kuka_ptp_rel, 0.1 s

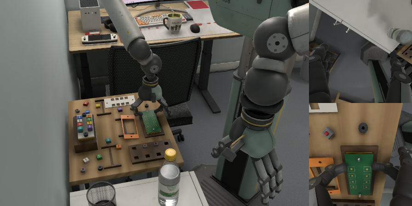R joints 73 46 -124 121 -55 -35 2, 308 -226 836, 3 -3 -100, -91 41 -4, 47, tips 0 -36 131, 23 83 143, 0 29 130, -23 82 143. L joints -51 133 38 114 -61 15 -120, 484 309 1095, 0 0 -100, 0 -100 0, 126, tips 0 76 145, 23 -74 147, 0 -74 147, -23 -74 147. Torso joints 872. Camera 935 525 1629, -53 -60 -60, -76 65 1

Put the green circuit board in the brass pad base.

R: PTP_REL {A1 -0.23, A2 -0.11, A3 -0.02, A4 -0.32, A5 0.26, A6 -0.03, A7 -0.24}
R: GRIP(32.2)
L: PTP_REL {A1 -0.03, A2 0.01, A3 -0.01, A4 -0.07, A5 0.02, A6 0.02, A7 -0.05}
